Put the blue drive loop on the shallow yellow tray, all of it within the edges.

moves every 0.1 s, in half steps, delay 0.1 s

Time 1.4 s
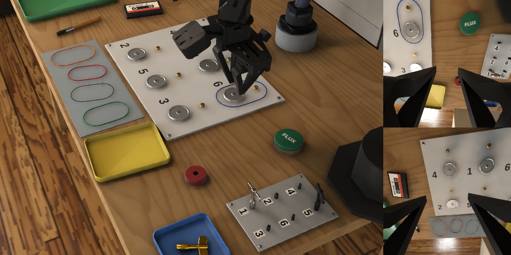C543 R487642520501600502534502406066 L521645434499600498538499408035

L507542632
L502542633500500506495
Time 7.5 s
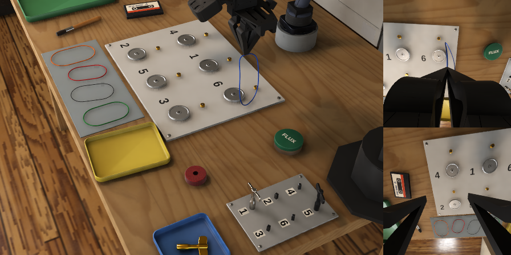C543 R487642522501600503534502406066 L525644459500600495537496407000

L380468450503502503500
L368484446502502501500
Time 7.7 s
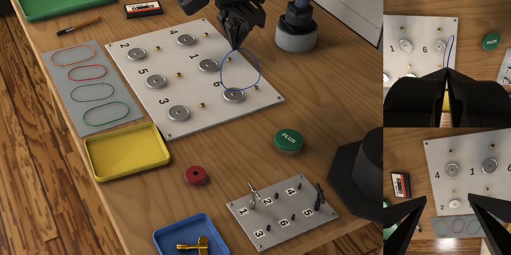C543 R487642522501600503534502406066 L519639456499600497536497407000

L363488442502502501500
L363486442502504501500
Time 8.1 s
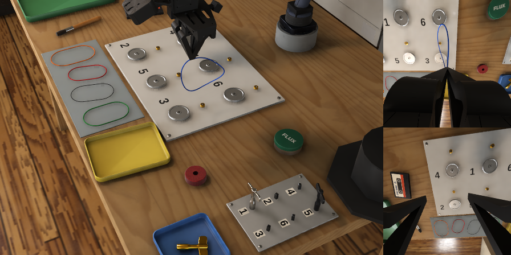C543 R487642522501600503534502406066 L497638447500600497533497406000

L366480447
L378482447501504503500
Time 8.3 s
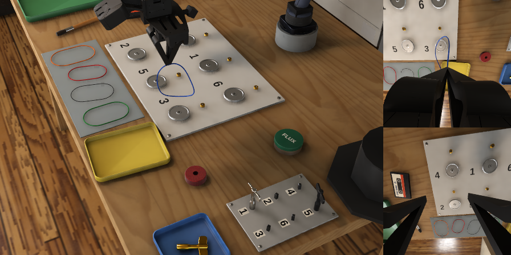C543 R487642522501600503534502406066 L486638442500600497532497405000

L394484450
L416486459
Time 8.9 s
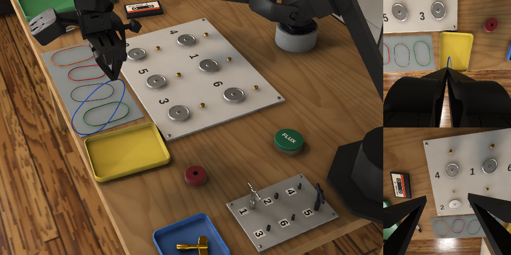C543 R487642522501600503534502406066 L465638432501600497530497405000

hold
hold
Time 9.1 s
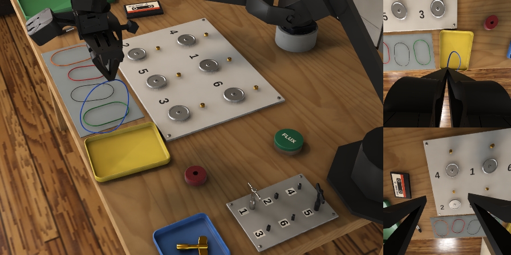C543 R487642522501600503534502406066 L464638432501600497530497405000

hold
hold
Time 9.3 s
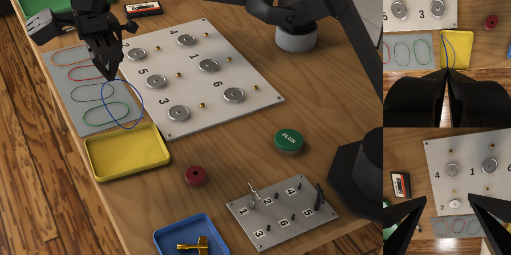C543 R487642522501600503534502406066 L464638432501600497530497405000

hold
hold
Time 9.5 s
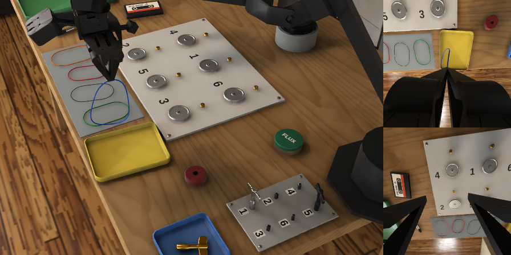C543 R487642522501600503534502406066 L464638432501600497530497405000

hold
hold
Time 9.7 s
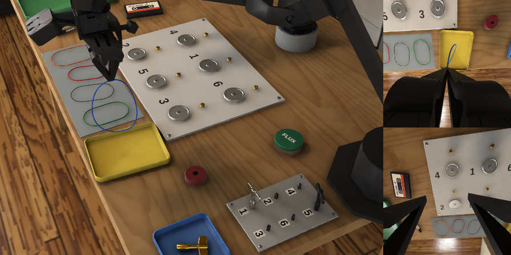C543 R487642522501600503534502406066 L464638432501600497530497405000

hold
hold
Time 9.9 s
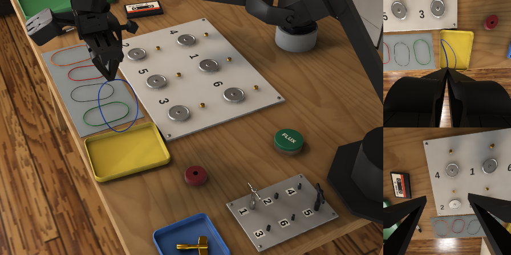C543 R487642522501600503534502406066 L464638432501600497530497405000

hold
hold
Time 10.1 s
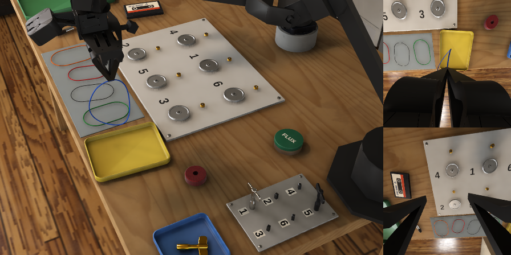C543 R487642522501600503534502406066 L464638432501600497530497405000

hold
hold
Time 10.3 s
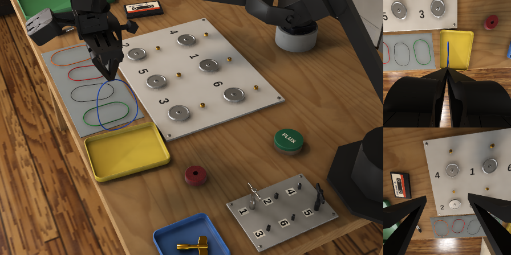C543 R487642522501600503534502406066 L464638432501600497530497405000

hold
hold
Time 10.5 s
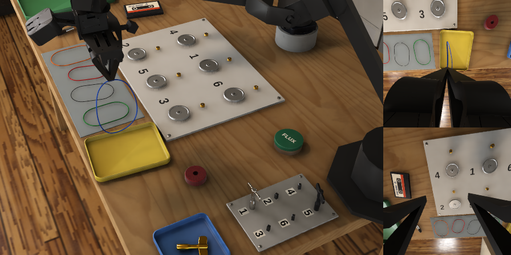C543 R487642522501600503534502406066 L464638432501600497530497405000

hold
hold
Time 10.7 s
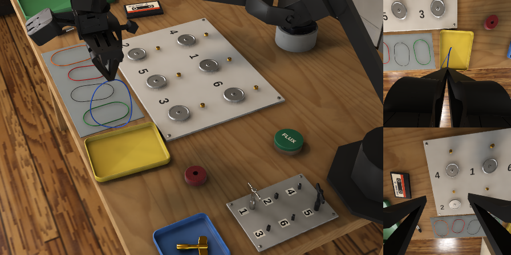C543 R487642522501600503534502406066 L464638432501600497530497405000

hold
hold
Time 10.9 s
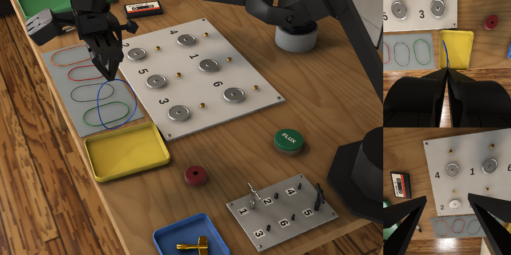C543 R487642522501600503534502406066 L464638432501600497530497405000

hold
hold
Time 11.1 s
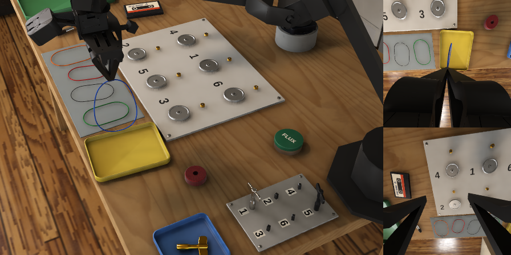C543 R487642522501600503534502406066 L464638432501600497530497405000

hold
hold
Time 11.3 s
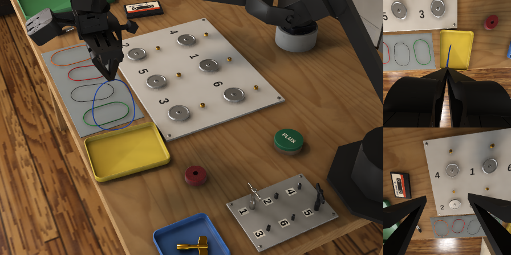C543 R487642522501600503534502406066 L464638432501600497530497405000

hold
hold
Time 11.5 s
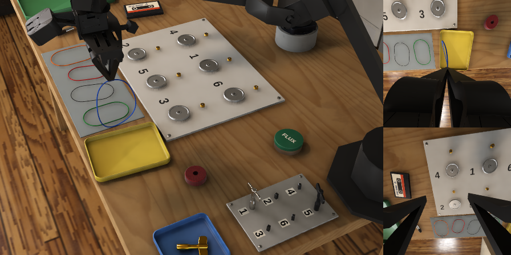C543 R487642522501600503534502406066 L464638432501600497530497405000

hold
hold
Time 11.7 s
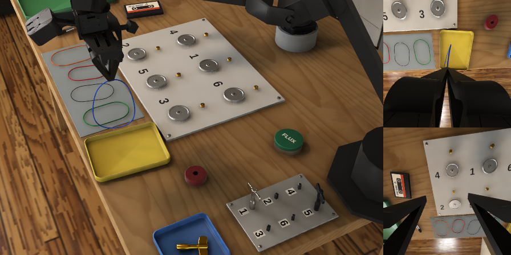C543 R487642522501600503534502406066 L464638432501600497530497405000

hold
hold
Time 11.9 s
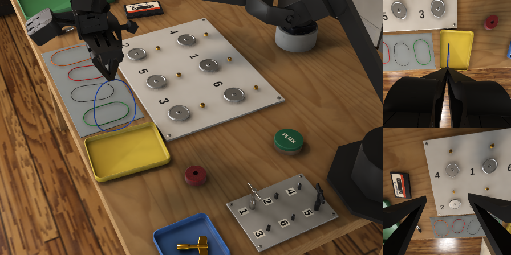C543 R487642522501600503534502406066 L464638432501600497530497405000

hold
L497486501
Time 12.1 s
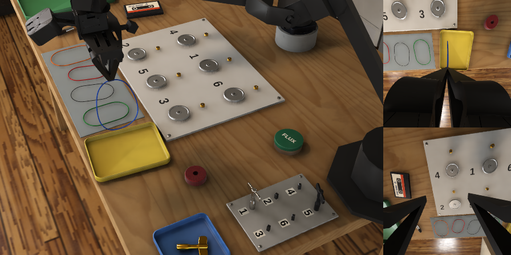C543 R487642522501600503534502406066 L464638432501600497530497405000

L497496503
L498508506499500502500
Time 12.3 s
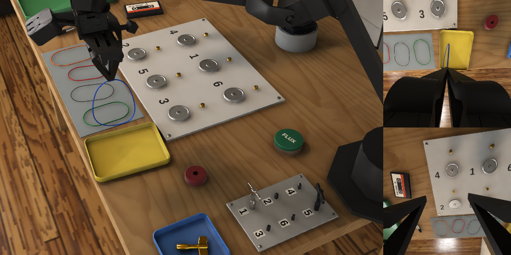C543 R487642522501600503534502406066 L464638432501600497530497405000

L503530505499498502500
L505552504
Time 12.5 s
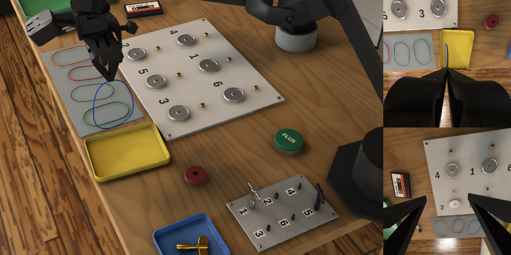C543 R487642522501600503534502406066 L464638432501600497530497405000

L508570494
L509572480
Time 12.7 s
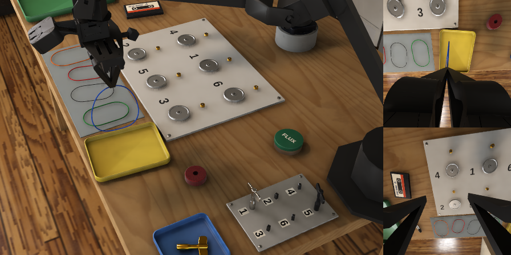C543 R487642522501600503534502406066 L465643432502600496530496405000

L513564460
L514552442
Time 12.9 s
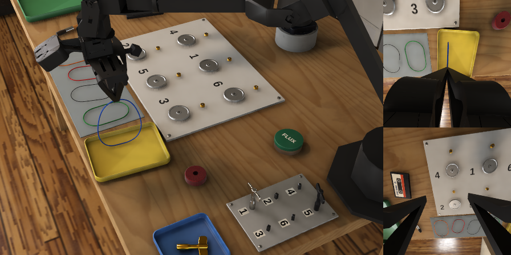C543 R487642522501600503534502406066 L466652432503600496530495405000

L515538431
L515532433501498509500
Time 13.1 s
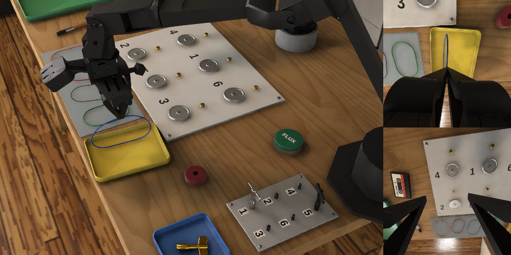C543 R487642522501600503534502406066 L467660428504600496530495405000

L511530445
L506528460
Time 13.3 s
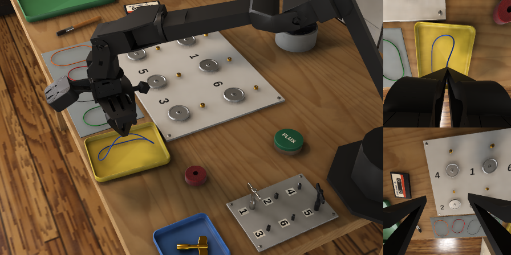C543 R487642522501600503534502406066 L469664424504600496530495405000

L500520475
L496514486
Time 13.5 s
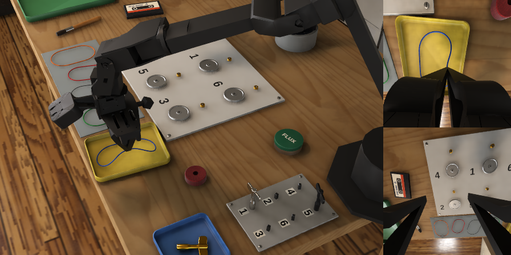C543 R487642522501600503534502406066 L471670418504600496531495405000

L496508492500500506500
L497508495
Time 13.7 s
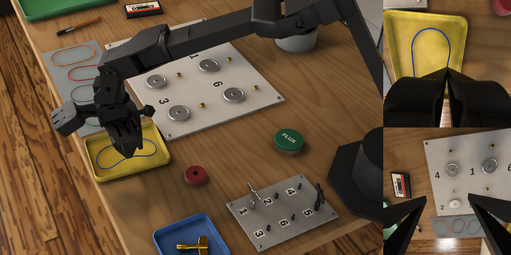C543 R487642522501600503534502406066 L471672417502600497531496405000

L497504495
hold
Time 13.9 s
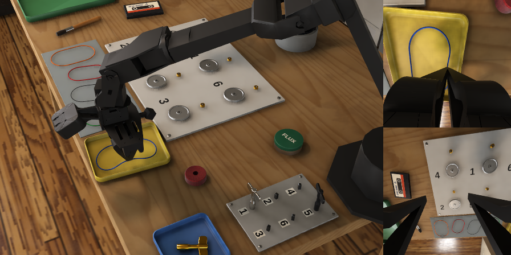C543 R487642522501600503534502406066 L471673417502600497531496405000

hold
hold
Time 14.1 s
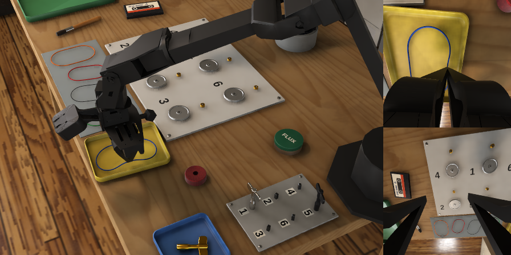C543 R487642522501600503534502406066 L471674417501600497531496405000

L497494497499500502513
hold
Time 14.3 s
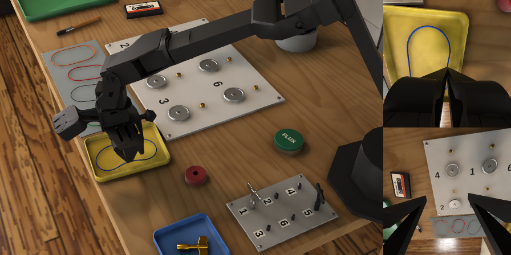C543 R487642522501600503534502406066 L471674417501600497531496405000

hold
hold
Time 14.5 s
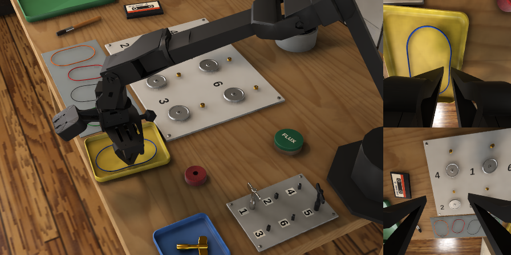C543 R487642522501600503534502406066 L471674417501600497531496405013

L497490497
L497472497
L499446497
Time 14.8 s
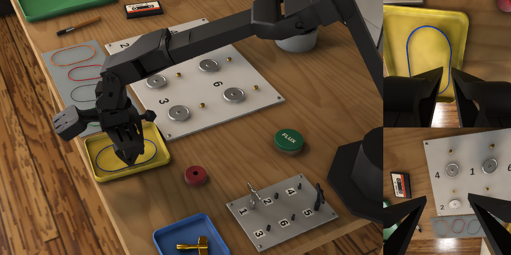C543 R487642522501600503534502406066 L471674417501600497531496405013

L508406496
L514366496500500506527
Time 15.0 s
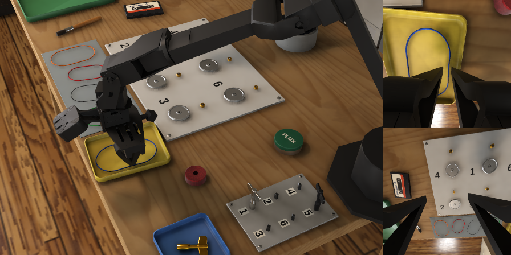C543 R487642522501600503534502406066 L472674416504600496531495405013

L531340495501500511500
L548340494501500511540
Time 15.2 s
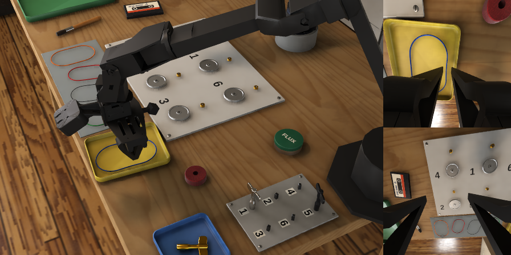C543 R487642522501600503534502406066 L474668416505600496531495405013

L553362491501500509540
L551394491500500506535
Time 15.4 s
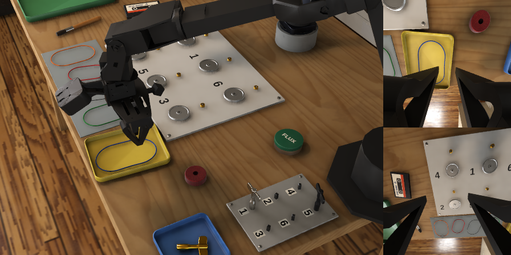C543 R487642522501600503534502406066 L477656416503600496531495405031

L533428494
hold
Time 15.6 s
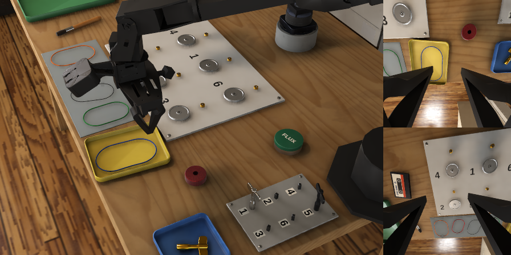C543 R487642522501600503534502406066 L481648415503600496531495405049

hold
hold
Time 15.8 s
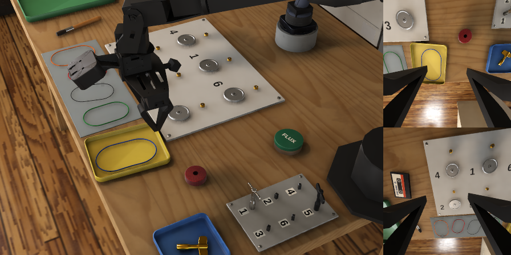C543 R487642522501600503534502406066 L483646415503600496531495405066

hold
hold
